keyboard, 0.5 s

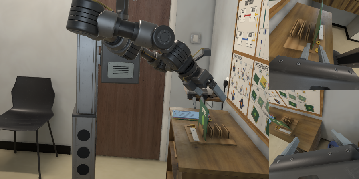R 278 229 1054, 68 66 31, 47 -6 -88, 110. L 377 430 1646, -2 57 -82, -100 0 3, 28. Base. Camera 544, 1 21 98, 100 -5 0

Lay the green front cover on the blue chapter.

L> f15 s20
